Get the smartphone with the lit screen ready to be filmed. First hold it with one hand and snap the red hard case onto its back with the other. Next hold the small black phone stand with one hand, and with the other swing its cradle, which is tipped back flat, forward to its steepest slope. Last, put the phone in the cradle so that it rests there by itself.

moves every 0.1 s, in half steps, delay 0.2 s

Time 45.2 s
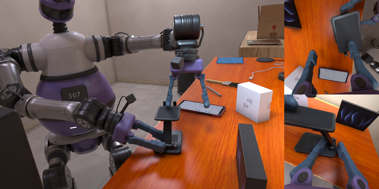C522 R505585371590537479477500403025e384564420 L523569389496597477402500520091e527533480

L501512502492500503500
R500500500502500499492 L499522503479500505500
L501532502475498505500
L501536497472500505500
L497536492472500505500
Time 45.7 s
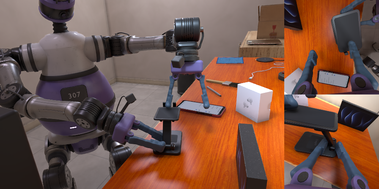C522 R504585371590537478477498403023e384564420 L523570390493594467402500520091e530536485

L496534491472500505500
L495532486472500505500
R503500505504500499504 L494532485473498504500
L493532478473498504500
L490530475472500505500
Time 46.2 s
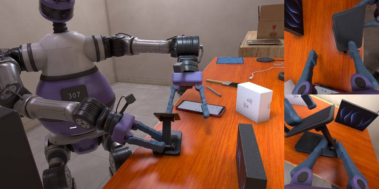C522 R504585371590538478477498403023e384564420 L523577388487581443402499520091e537545497

L490530471472500505500
L489528469473498504500
L489522476481498501500
L490516485492498498500
L497512495
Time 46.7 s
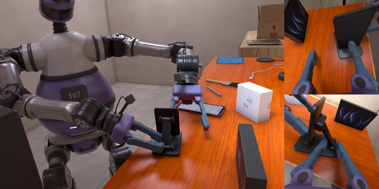C522 R503585370590538477476498403023e383564420 L521582382483563424402499521091e539553503

L504510509e505492507
L506508513
hold
R501500502503500498504
hold
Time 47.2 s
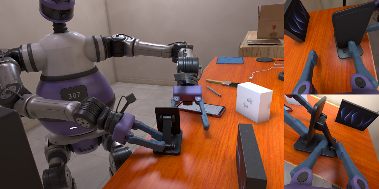C522 R504585371590538478477499403022e384564420 L522583384483561423402499520091e540553506

hold
hold
R501500502502500499521
hold
hold
hold
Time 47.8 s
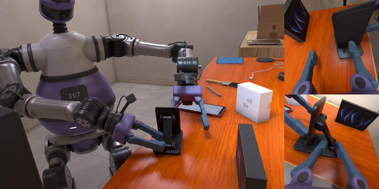C522 R504585371590538478477499403022e384564420 L522583384484561423402500520091e540553506

hold
hold
L501496504
R496500501 L505482521
R491498501 L509472535503498501500
R488498503 L509474538511490505500
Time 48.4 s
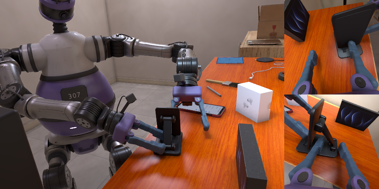C522 R505585371590538478477500403043e384564420 L522583384485562423402500520091e540553506

R488500503 L508480536517482508500
R485500503 L510486536523478509500
R486498505 L510490536527476511500
R483498504 L512492538527474511500
R483498504 L510494539527474511500
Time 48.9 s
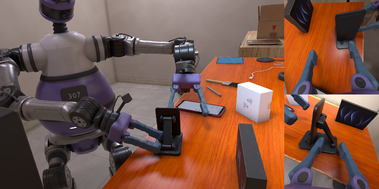C522 R501585372590538478477500403043e379565418 L524577394490570429400494507091e542548512

R481498504 L510496539527476511500
R479498505 L512498538527476511500
R476498504 L513500540526474509500
R477498506 L511500541526474509500
R479500505 L511500541527476511500
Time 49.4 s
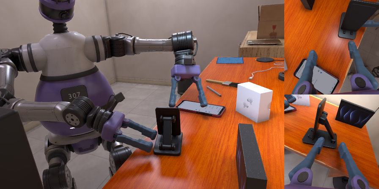C522 R496584373590538478477500403043e372566415 L527575405497585447403484480091e542544512

R479500502 L510502539527476511500
R479498502 L510502539527474511500e501486494
R480498499 L511500541527474511500e501486494
R482498498 L511502541527476511500
R483500500 L510504539527476511500
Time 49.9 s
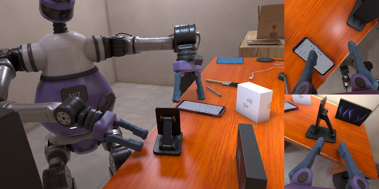C522 R490584374590538478477500403043e365568412 L530576417498595469413483453091e542541511

R484500499 L508504540526476509500
R486498497 L508506540526474509500
R487498499 L510510539527474511500
R489500498 L510512536527476511500
R489502495 L508518529526476509500
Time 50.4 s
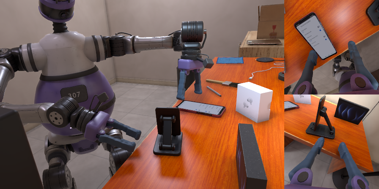C522 R485584373590538478477500403043e360568411 L533576428493599493430490430091e542540510

R491500497 L505520521522480507500
L501514512512490504500
hold
hold
L510514493500500500504
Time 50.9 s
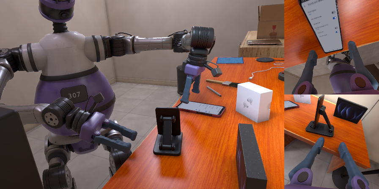C522 R483584373590538478477500403043e357569411 L534581435485598511444501417091e541541508

L518530488
L515536490
L508534494
L503528498e501500502
L502522499e501500504
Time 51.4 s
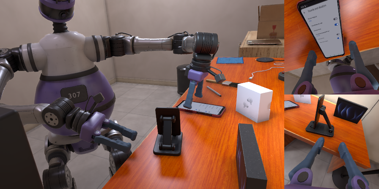C522 R483584373590538478477500403043e357569411 L537586434485598511445501417095e541543507

R500500500 L500510500
hold
hold
hold
L500500500498500501477
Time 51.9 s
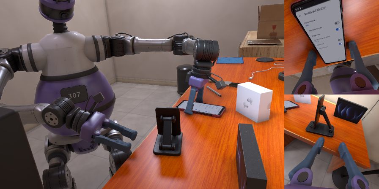C522 R483584373590538478477500403043e358569410 L537591433485598511445501417095e541544507

hold
hold
hold
hold
hold
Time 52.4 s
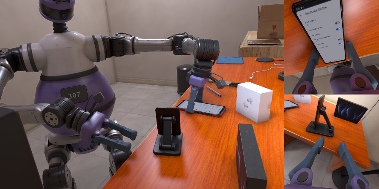C522 R483584373590538478477500403043e358569411 L538590434485598510445500417078e541544508

L497500495500502500500
L497488495497504499492
L497474495492506496500
L497462492483510492500
L494462487476516490500
L489466481473518489500
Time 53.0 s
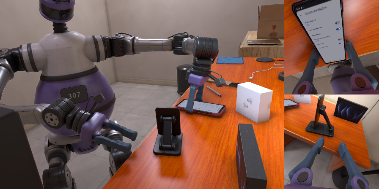C522 R483584373590538478477500403043e358569411 L537588433486599508442499418078e541543508

L486468476472518490500
L485472471472520490500
L483476468472520490500
L480480467472518488500
L480480467472518488500
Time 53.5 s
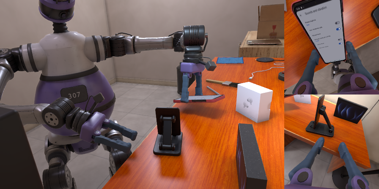C522 R483584373590538478477500403043e358569410 L534579427495599485429486431078e543541514

L477482467472520490500
L477486467472520490500
L479486466470520489500
L479484466470518489500
L477486467473518489500e502500511
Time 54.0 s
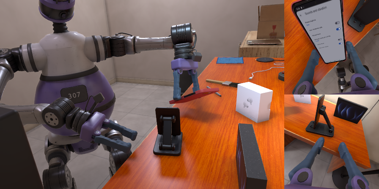C522 R483584373590538478477500403043e358569411 L528574418501591460416479451078e543542517

L476488465473520489500
L478488464470520489500
L477490467470518489500
L477488467472518490500
L476488465472520490500
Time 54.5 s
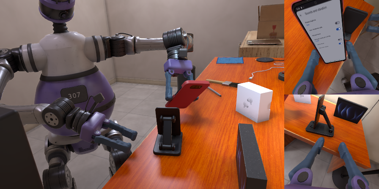C522 R483584373590538478477500403043e358569410 L522571408500577436406479474078e544544519

L476488465470520489500
L477488467472518488500
L477488467473518489500
L476492465472520490500
L478494464472520490500
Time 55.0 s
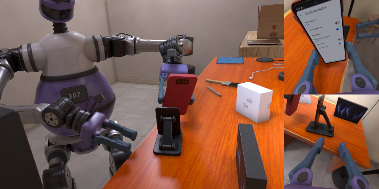C522 R483584373590538478477500403043e358569410 L516568398494558419401485497078e543547519

L481496465473518489500
L483500468476516490500
L486504473480512492500
L494504485488506496500
hold
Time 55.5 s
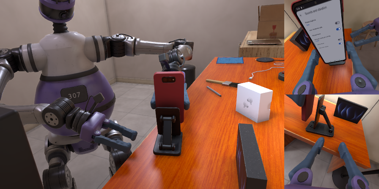C522 R483584373590538478477500403043e358569410 L510567388483537409402497517078e542551515

hold
L498506494e499494491
L497512488e498500489
L496512491
L498512494
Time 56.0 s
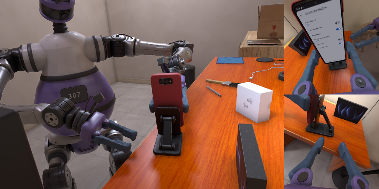C522 R483584373590538478477500403043e358569410 L509568386481532407402500520078e542552514

L501510497
L500510500503500501500
L500510500504500499500
L500508500
L500506500503500498500
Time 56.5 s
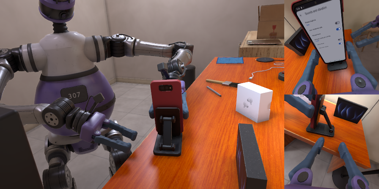C522 R483584373590538478477500403043e358569410 L509572384481533408402500520078e541554512

L500504500
L498502501
hold
hold
L500502500503500501518
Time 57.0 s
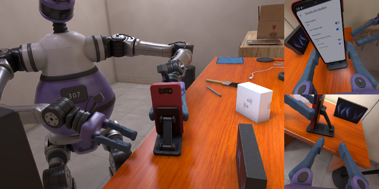C522 R483584373590538478477500403043e358569410 L509573384482535408402500520078e541553511

hold
L500500500500500500500
hold
L501498504
L505492521
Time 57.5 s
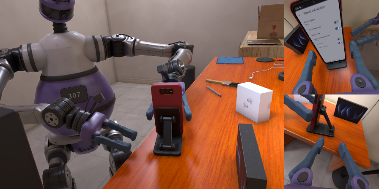C522 R483584373590538478477500403043e358569411 L509573384482536409402500520096e541553511

L510486539
L512478557
L515474568
L514474563
L511478551
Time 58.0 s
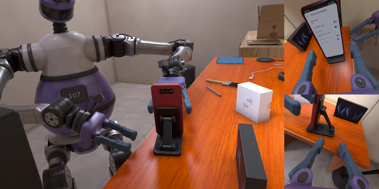C522 R483584373590538479477500403043e358569410 L510570392482536409402500520096e543551520

L506488530
hold
hold
hold
hold
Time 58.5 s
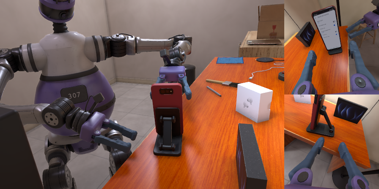C522 R483584373590538478477500403043e358569410 L513566403482536409402500520096e544548531

hold
hold
hold
hold
hold
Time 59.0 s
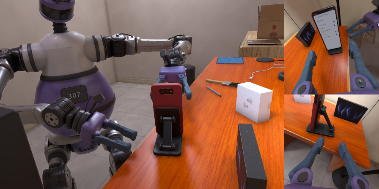C522 R483584373590538478477500403043e358569411 L513566403482536409402500520096e544548531

hold
hold
hold
hold
hold
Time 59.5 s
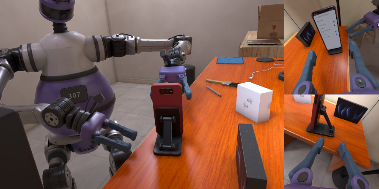C522 R483584373590538478477500403043e358569411 L513566403482536409402500520096e544548531

done
